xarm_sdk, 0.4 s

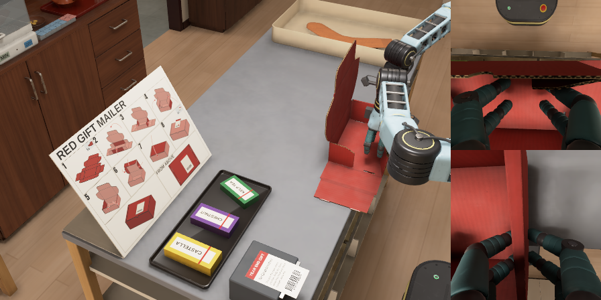R 455 -115 871, 0 7 -100, 2 -100 -7, 3, tips 19 -11 127, 19 8 127, -19 8 128, -19 -10 128. L 440 39 883, 0 -5 -100, -2 100 -5, 40, tips 18 28 131, 19 -28 131, -19 -28 131, -19 28 131. Base. Camera 311 1177 1764, 37 -67 -64, -88 -47 -1
right.set_servo_cartesian([455.2, -114.6, 871.1, -176.0, 0.0, 1.4])
right.set_gripper_position(19)
right.move_thumb(18.7, -11.1, 127.1)
right.move_index(18.6, 7.6, 127.1)
right.move_middle(-18.6, 8.0, 127.5)
right.move_ring(-18.6, -10.5, 127.8)
left.set_servo_cartesian([440.3, 38.8, 882.5, -177.1, -0.1, -179.1])
left.set_gripper_position(303)
left.move_thumb(18.4, 27.8, 131.0)
left.move_index(18.6, -28.2, 131.0)
left.move_middle(-18.6, -27.6, 131.1)
left.move_ring(-18.6, 28.1, 131.2)
base.move(0.0, 0.0, 0.0)

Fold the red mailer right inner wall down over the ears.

right.set_servo_cartesian([456.2, -115.0, 869.7, -176.0, -0.2, 1.2])
right.set_gripper_position(48)
right.move_thumb(18.6, -14.4, 127.2)
right.move_index(18.6, 9.9, 127.4)
right.move_middle(-18.6, 10.3, 127.7)
right.move_ring(-18.6, -13.7, 127.9)
left.set_servo_cartesian([438.8, 61.9, 940.6, -173.8, 0.0, -179.0])
left.set_gripper_position(300)
left.move_thumb(19.4, 27.0, 131.0)
left.move_index(18.6, -27.5, 131.2)
left.move_middle(-18.6, -28.0, 131.2)
left.move_ring(-18.6, 27.8, 131.3)
base.move(0.0, -0.1, 0.0)
